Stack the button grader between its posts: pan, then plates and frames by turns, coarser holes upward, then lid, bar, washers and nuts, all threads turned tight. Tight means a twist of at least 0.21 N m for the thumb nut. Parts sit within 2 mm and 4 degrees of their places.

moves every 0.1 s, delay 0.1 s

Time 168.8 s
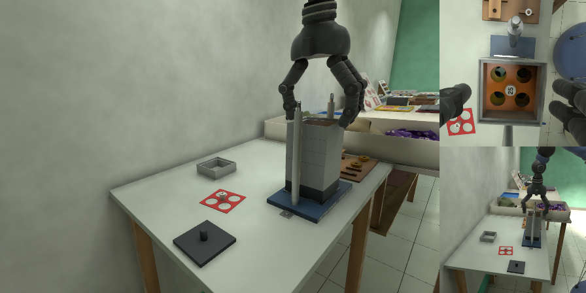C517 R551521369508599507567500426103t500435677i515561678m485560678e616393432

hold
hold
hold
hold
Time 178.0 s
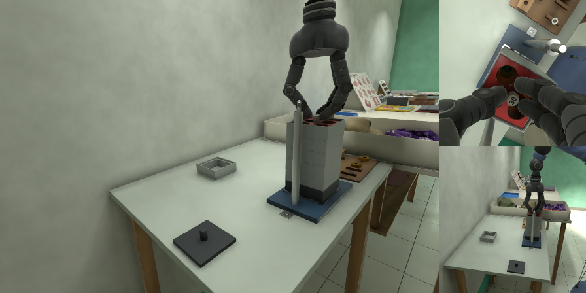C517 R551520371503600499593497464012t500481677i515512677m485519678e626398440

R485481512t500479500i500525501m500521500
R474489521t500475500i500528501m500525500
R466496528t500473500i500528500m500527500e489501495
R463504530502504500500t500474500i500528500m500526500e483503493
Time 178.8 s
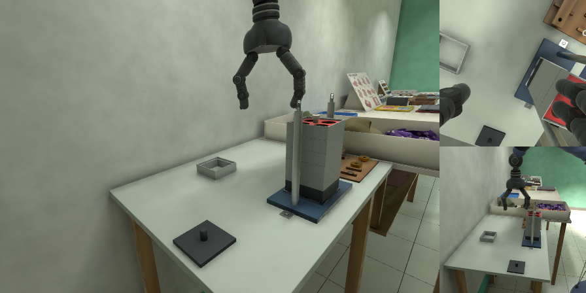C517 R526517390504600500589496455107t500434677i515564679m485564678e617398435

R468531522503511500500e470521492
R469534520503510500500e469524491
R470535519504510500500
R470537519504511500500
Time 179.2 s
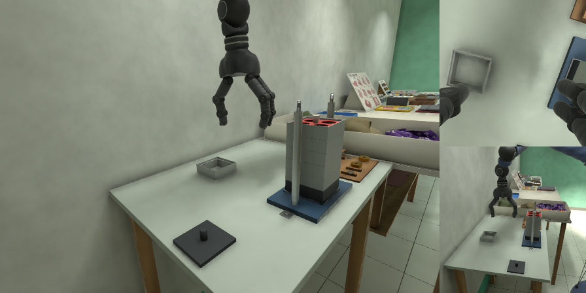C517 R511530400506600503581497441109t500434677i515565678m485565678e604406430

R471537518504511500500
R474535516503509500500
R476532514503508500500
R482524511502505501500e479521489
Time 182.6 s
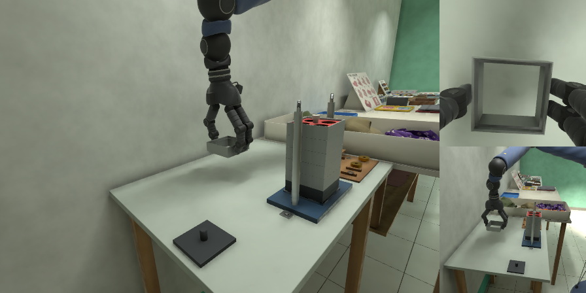C517 R504544405507599508568501427086t500443676i515551678m485551678e595415427

R531463476e519478504
R530464475
R529463474
R529463473e516479500
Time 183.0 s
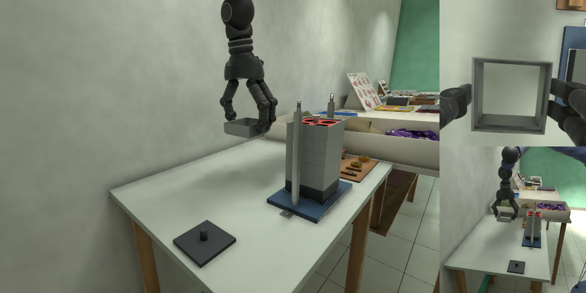C517 R517529396507599508568501427086t500443676i515551678m485551678e605405431

R530465472e515468492
R530468470e515469492
R533475468e514481497
R536484467e512491501
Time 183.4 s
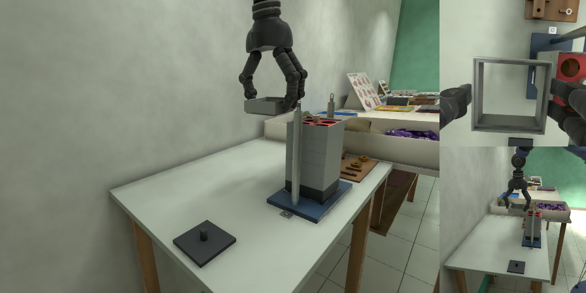C517 R531514385507599508568501427086t500443676i515551678m485551678e614392430

R536496468e508498503
R533504471e505502504
R525507477
R516506485
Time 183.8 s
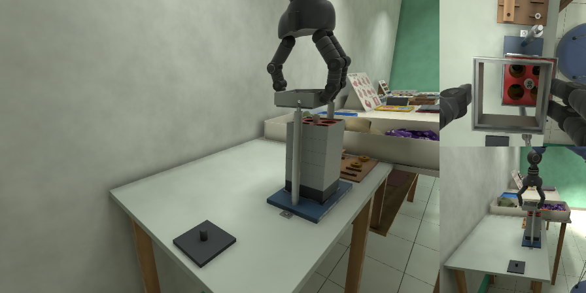C517 R548512371507599508568501427086t500443676i515551678m485551678e619389431

R508503492
R503500496500500499500
hold
hold
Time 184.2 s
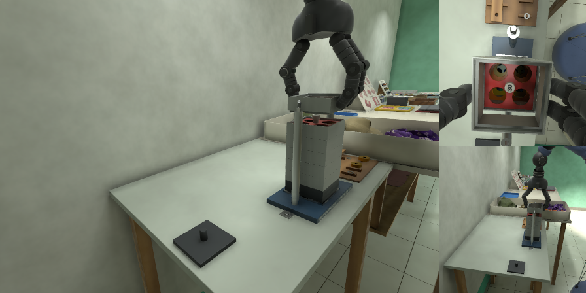C517 R551513368508599508568500427086t500443676i515551678m485551678e618390431

R500508500499500500500
R500517500498500501500
R501516500
R501510499
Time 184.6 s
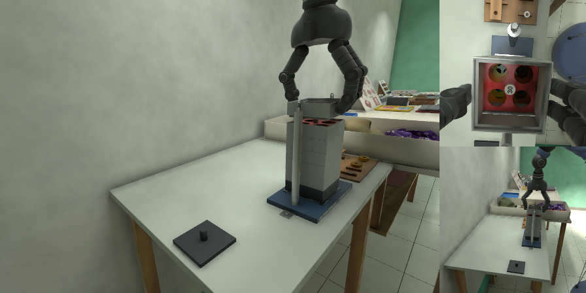C517 R551517369508599506568499426086t500443676i515551678m485551678e618393433

R501504498
hold
hold
hold
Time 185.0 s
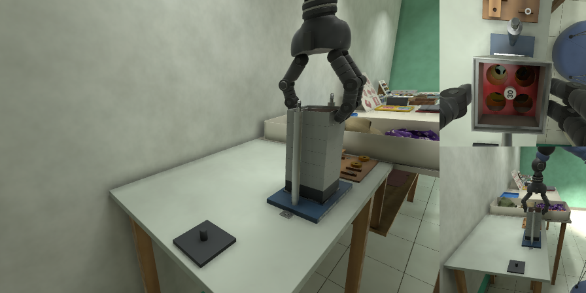C517 R551520369508600506568499427086t500443676i515551678m485551678e617395433

R500500499t500507500i500494500m500494500
Rt500502500i500498500m500498500
Rt500499500i500501500m500501500
R501499499t500498500i500502500m500502500
R501491499t500497500i500503500m500503500
R500482499t500496500i500504500m500504500e508491499
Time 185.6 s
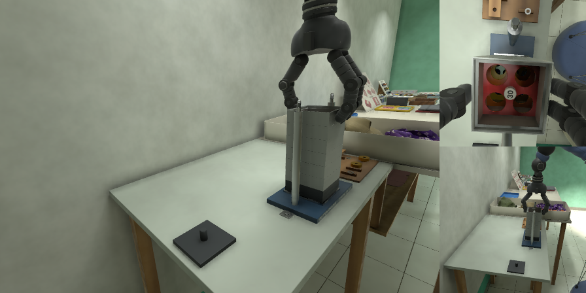C517 R551519369508600506568499427090t500440676i515553678m485553678e618394434

R500479498t500492500i500511500m500511500e508489498
R501482498t500496500e506492499
R501490498
R500496499
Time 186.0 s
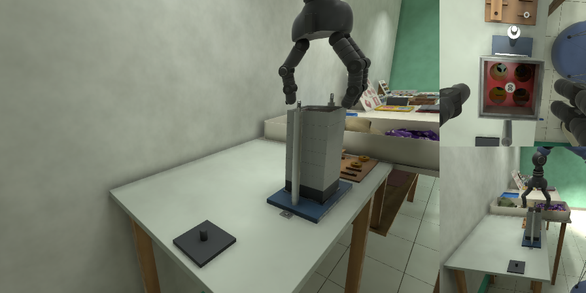C517 R551512369507600506568499427105t500435676i515562678m485562678e620390433

hold
hold
R494493493t500508500i500496500m500496500
R485488487t500516500i500488500m500488500
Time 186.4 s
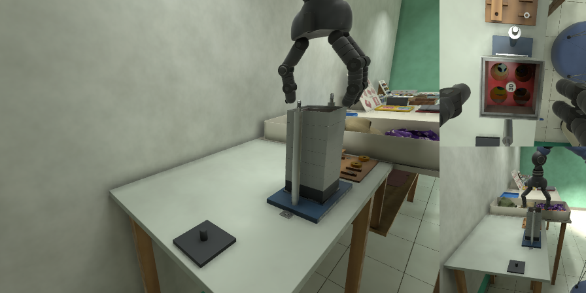C517 R550512369508600506568499426106t500435676i515563678m485563678e620390432

R473490478t500513500m500488500
R463496472t500507500i500488500m500488500e464498476
R457503470499496501500i500488500m500488500e461501474
R457509471498493502500t500502500i500488500m500488500e463506476
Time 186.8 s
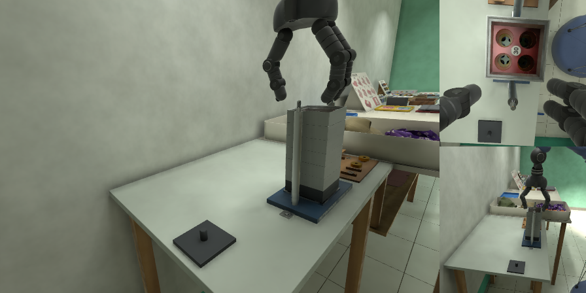C517 R537509358508600506568499427079t500449677i515550678m485550678e609387424

R460517475498491502500t500509500i500488500m500488500
R462526480498490502500t500512500i500488500m500488500
R464534484498490502500t500512500i500488500m500488500
R465538487498490502500t500512500i500488500m500488500
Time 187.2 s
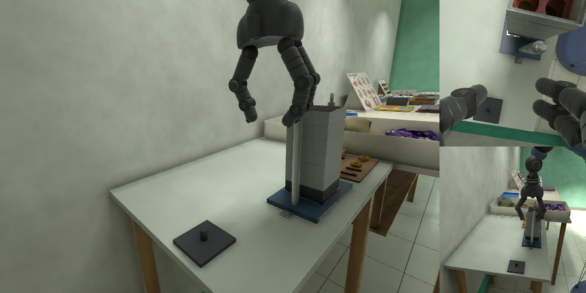C517 R519519348506600504578498437055t500458677i515536678m485535678e593392412

R465537488498491502500t500512500i500495500m500495500e471526486
R464535486498491502500t500511500i500495500m500495500e471524483
R462532484498490502500t500502499i500497499m500497499e470525480
R461530483498490502500t500503500i500497500m500497500e471526479
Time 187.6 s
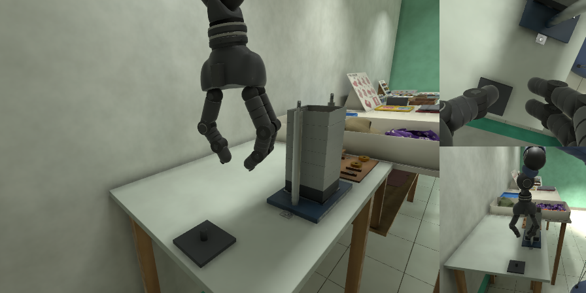C517 R503535341505600501586496449032t500472677i515527678m485527678e579402404

R465532485498491502500t500503500i500498500m500498500e474526480
R472533489498492502500t500507499i500496499m500497499
R483528493499495502500t500501500i500499500m500499500
R493520497m500501500
